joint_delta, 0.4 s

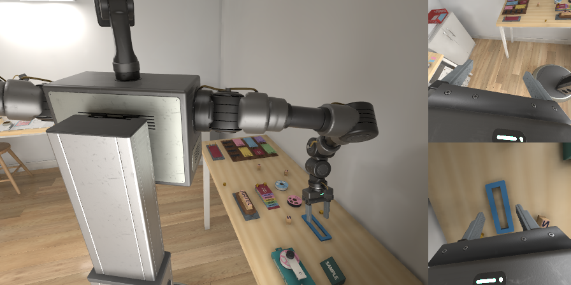R joints 72 82 -119 96 -62 -10 82, 217 -629 854, -28 -12 -95, -38 93 0, 68. L joints 66 126 -72 128 -29 35 -134, 309 497 1218, 60 -52 -61, -80 -47 -39, 110. Torso joints 849. Base. Camera -548 -306 1561, 88 12 -46, 13 -99 1

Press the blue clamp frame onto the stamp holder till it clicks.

R449463488457563509497500 L500500499499500501499500 B500500500
